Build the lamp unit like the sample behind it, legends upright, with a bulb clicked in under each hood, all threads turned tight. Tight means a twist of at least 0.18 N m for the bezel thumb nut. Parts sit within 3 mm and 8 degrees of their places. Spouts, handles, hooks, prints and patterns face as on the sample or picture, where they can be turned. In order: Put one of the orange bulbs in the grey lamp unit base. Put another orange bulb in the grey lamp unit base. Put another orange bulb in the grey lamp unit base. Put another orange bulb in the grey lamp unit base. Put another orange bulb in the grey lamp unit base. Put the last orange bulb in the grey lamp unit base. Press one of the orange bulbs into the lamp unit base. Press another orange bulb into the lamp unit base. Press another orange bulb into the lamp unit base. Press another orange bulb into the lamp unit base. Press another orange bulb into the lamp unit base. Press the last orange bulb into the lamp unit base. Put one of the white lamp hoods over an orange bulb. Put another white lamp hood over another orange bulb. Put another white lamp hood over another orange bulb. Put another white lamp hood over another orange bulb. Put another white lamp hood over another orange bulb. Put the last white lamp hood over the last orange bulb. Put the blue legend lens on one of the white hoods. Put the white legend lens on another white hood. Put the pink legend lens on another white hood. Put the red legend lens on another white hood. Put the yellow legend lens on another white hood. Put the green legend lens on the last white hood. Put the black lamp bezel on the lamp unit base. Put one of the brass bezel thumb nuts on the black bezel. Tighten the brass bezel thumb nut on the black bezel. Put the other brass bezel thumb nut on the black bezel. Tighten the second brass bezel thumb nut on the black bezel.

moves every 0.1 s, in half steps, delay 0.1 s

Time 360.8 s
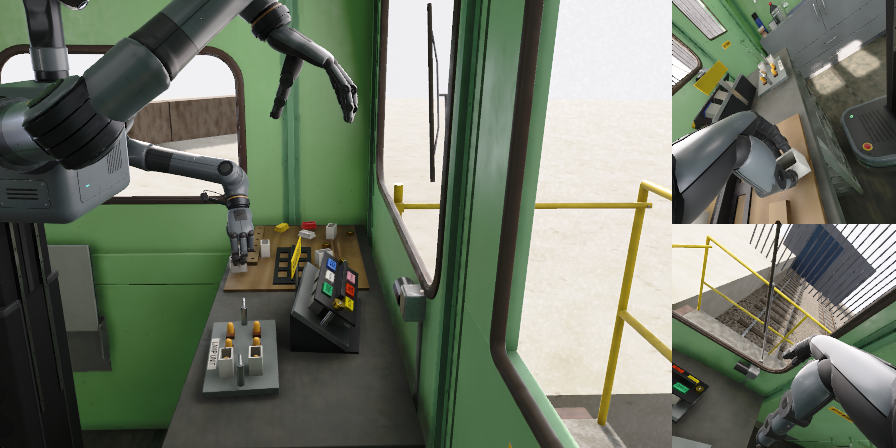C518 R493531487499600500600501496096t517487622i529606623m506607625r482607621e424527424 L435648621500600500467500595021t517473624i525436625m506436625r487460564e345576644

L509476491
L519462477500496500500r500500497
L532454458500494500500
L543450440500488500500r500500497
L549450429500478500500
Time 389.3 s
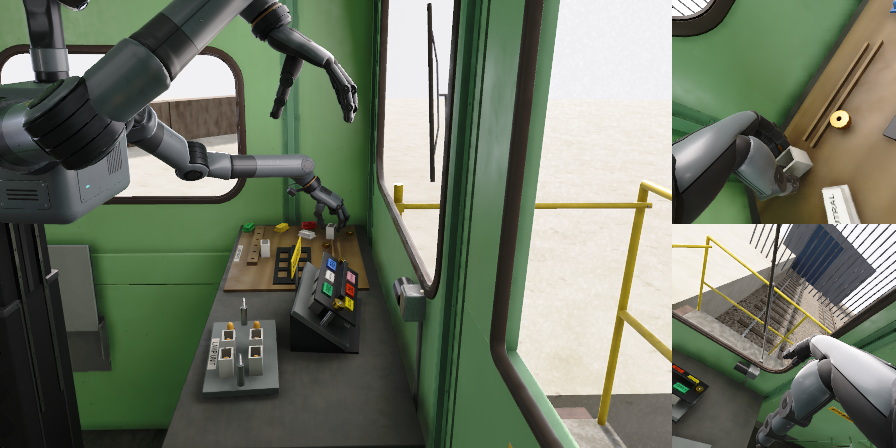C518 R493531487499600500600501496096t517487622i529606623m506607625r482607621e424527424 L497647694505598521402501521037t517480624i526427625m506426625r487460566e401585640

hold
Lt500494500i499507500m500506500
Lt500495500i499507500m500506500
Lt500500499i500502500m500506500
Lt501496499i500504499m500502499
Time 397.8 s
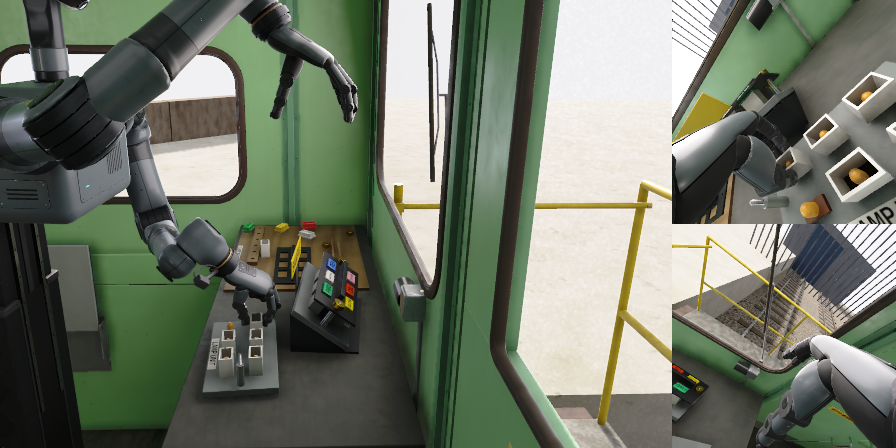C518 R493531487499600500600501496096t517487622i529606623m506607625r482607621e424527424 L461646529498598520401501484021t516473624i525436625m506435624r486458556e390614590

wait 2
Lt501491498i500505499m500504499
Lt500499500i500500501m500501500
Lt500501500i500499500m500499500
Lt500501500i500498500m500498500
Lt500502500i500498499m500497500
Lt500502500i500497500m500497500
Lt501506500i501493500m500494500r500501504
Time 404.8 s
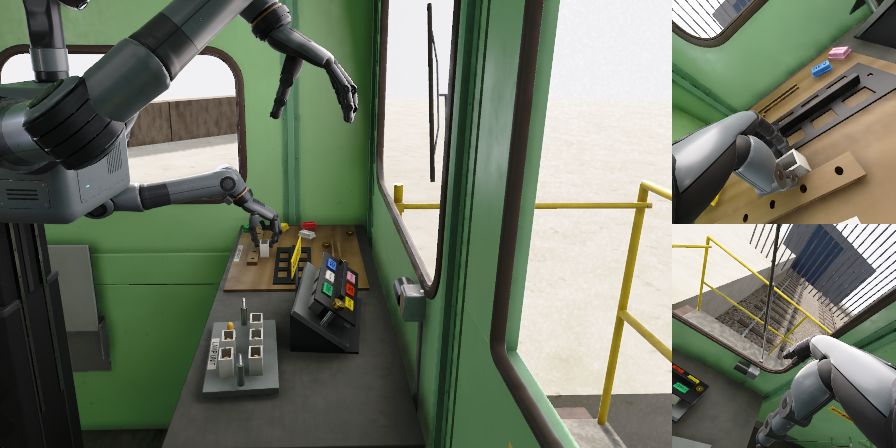C518 R493531487499600500600501496096t517487622i529606623m506607625r482607621e424527424 L449647653500600500401500485023t517476624i525437625m506436625r487460567e344604613

Lt501483497i499509498m500504498r500500497
Lt502480495i499510497m500507497
L502490498r500500497
L505474493i499511497r500500497
L515458477r500500497
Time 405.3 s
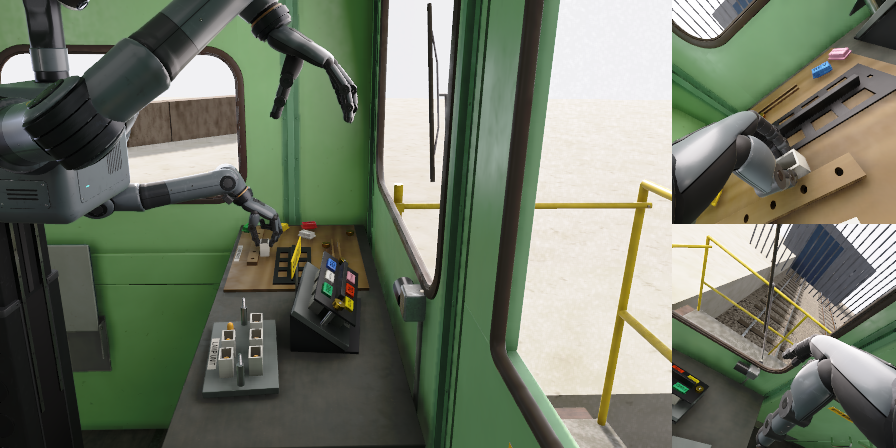C518 R493531487499600500600501496096t517487622i529606623m506607625r482607621e424527424 L450645652500600500401500485021t516474624i525437625m506435624r487460563e344604614

L529448457r500500497
L540442437
L546444424r500499497
L547446417
L545446414
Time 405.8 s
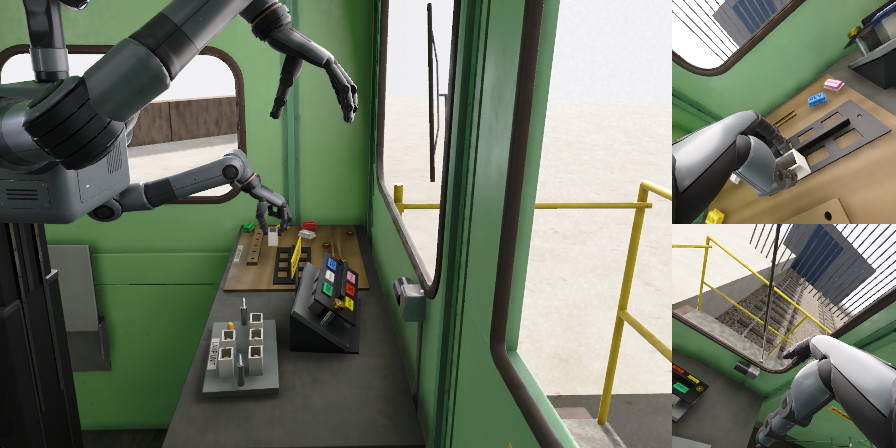C518 R493531487499600500600501496096t517487622i529606623m506607625r482607621e424527424 L460630635500600501401501485021t516473624i525437626m506435624r487459558e352607613

L540446410t503483495r500499498
L538446409
L532446408
L527448406
L521448405
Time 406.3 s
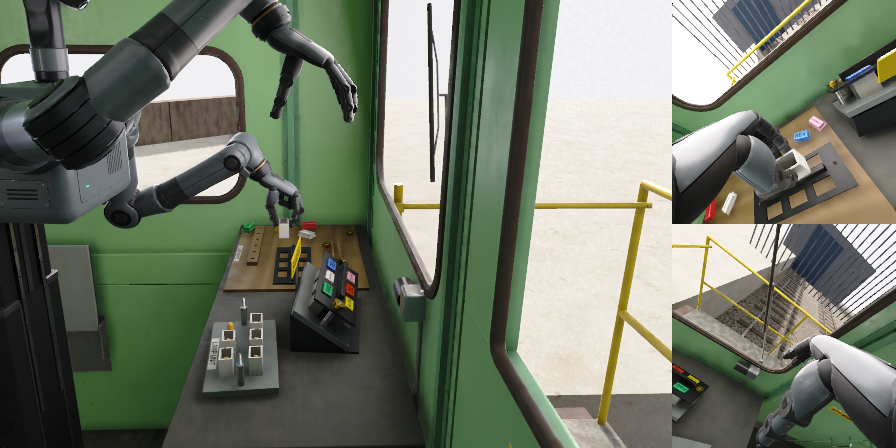C518 R493531487499600500600501496096t517487622i529606623m506607625r482607621e424527424 L469616611501600501401501484021t516474624i525437626m506436624r487458556e366611612

L517446404
L511448403500502500500
L504454400
L496462397
L489474394
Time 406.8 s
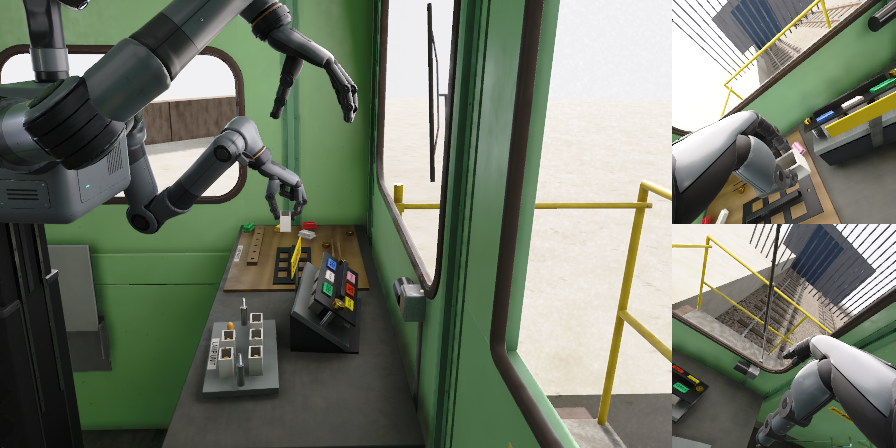C518 R493531487499600500600501496096t517487622i529606623m506607625r482607621e424527424 L471604584501600501401501485021t516474624i525437626m506436624r487458556e383612607

L483492393
L477512394
L469526398
L464536402
L461544409
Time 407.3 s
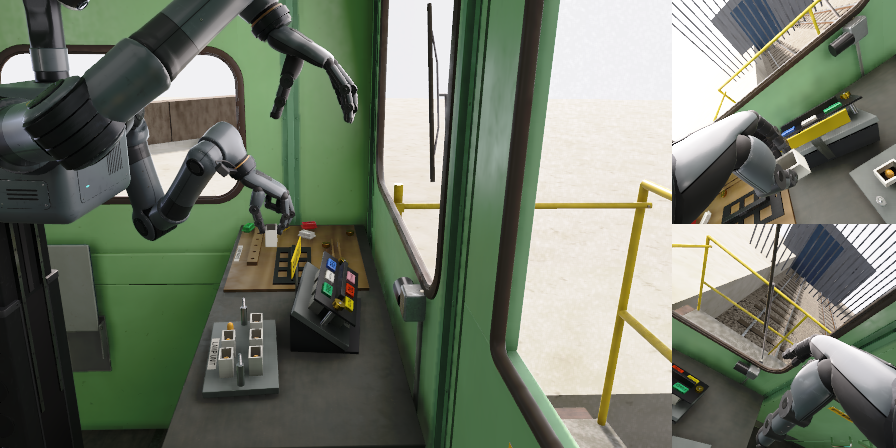C518 R493531487499600500600501496096t517487622i529606623m506607625r482607621e424527424 L464607556501600501401501485021t516474624i525437626m506436624r487458556e386614598

L457550412
L454554416
L450556419
L451558425
L453560433
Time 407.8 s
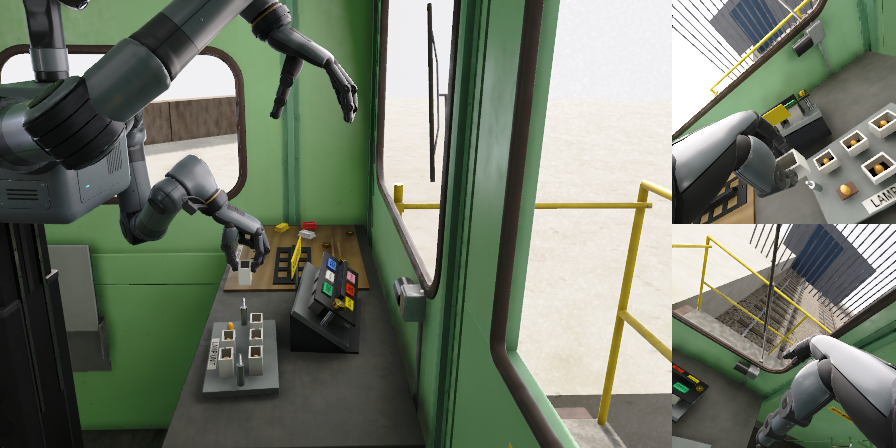C518 R493531487499600500600501496096t517487622i529606623m506607625r482607621e424527424 L452622534501600501401501485021t516474624i525437626m506436624r487458556e378615592

L464558451e482502499
L479554473
L492542491
L498526498
L500514500
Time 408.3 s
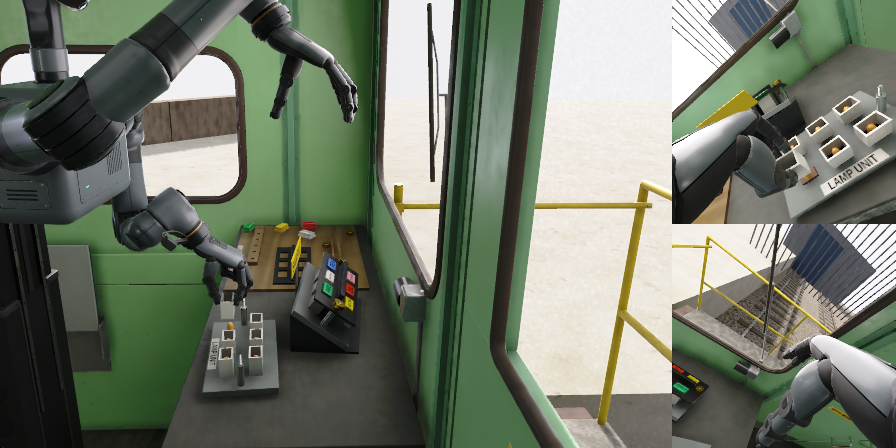C518 R493531487499600500600501496096t517487622i529606623m506607625r482607621e424527425 L446634527501600500401501485021t516474624i525437626m506436624r487458556e374616593

L500510500
hold
L500502500
hold
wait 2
L502500502498500500500
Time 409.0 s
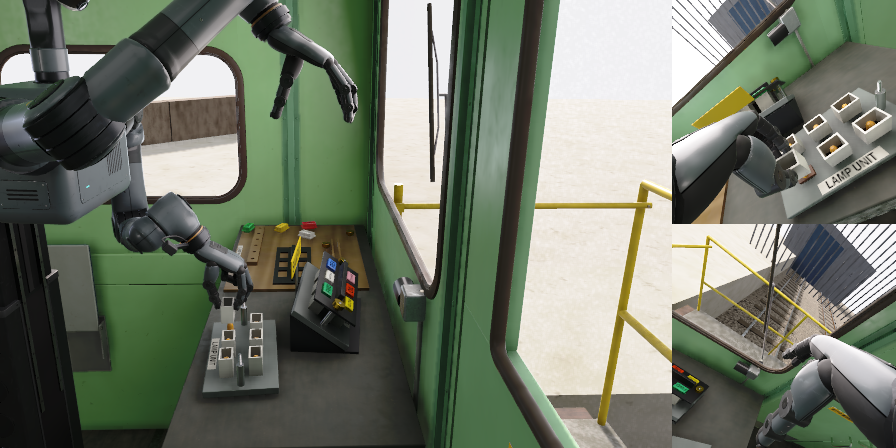C518 R493531487499600500600501496096t517487622i529606623m506607625r482607621e424527425 L447636527500600500401500485021t516474624i525437626m506436624r487458556e374616594

L502504502496498499500
L502506502496494499500
L502506502496494499500
L502510502i499512496m500506498r500499500
L500518500
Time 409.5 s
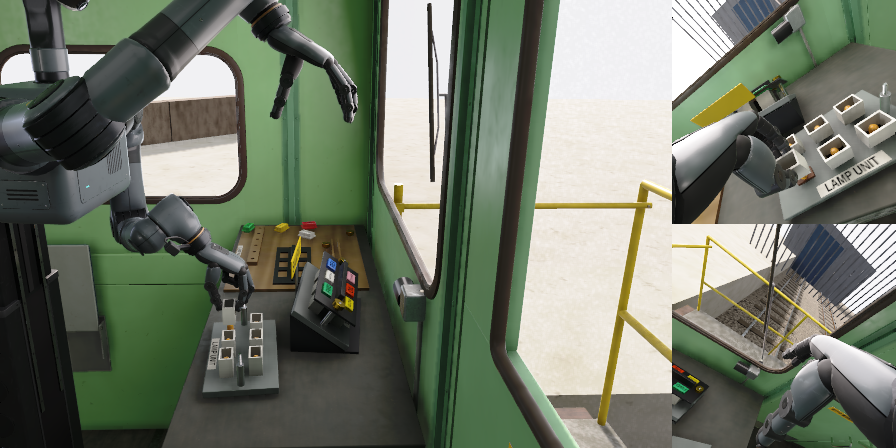C518 R493531487499600500600501496096t517487622i529606623m506607625r482607621e424527425 L447637527501600497402501482021t516474624i525437626m506436624r487458556e372616594

L500522500
L500524500
L500520502
L500514500
hold
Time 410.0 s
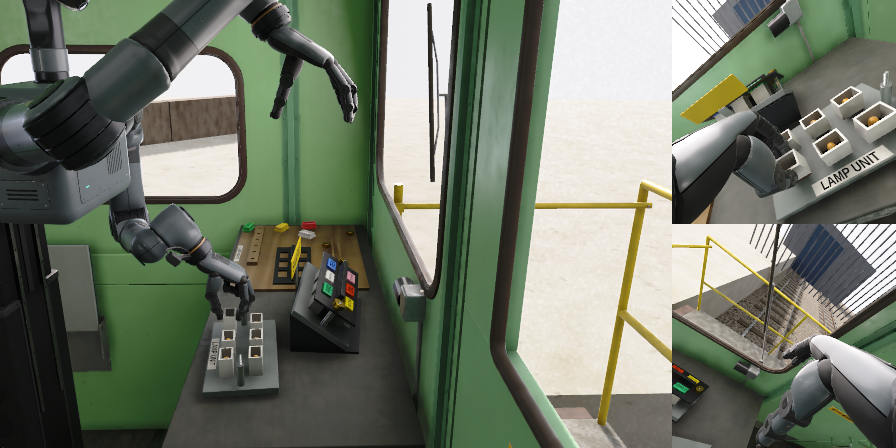C518 R493531487499600500600501496096t517487622i529606623m506607625r482607621e424527425 L447643527501600497402501482021t516474624i525437625m506436624r486457556e371615595

L500502500
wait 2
L498500500
L498504500
L498506500
L500508500
L500508500
